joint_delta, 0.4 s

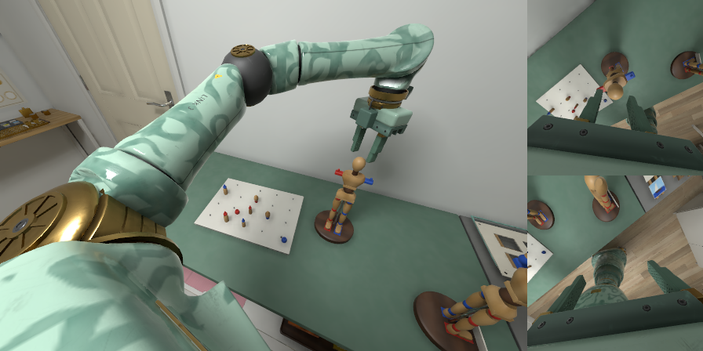R joints 129 42 -90 115 -102 123 -147, 379 -162 403, 0 0 -100, 0 -100 0, 110. L joints 116 26 -101 66 145 -115 57, 588 192 326, -1 0 -100, -35 -94 1, 43. Torso joints 321. Base. Head 48 40. Camera 130 63 587, 51 57 -64, 74 -67 0

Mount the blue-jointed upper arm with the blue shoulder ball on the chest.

L517613497612494494503465 B500500500
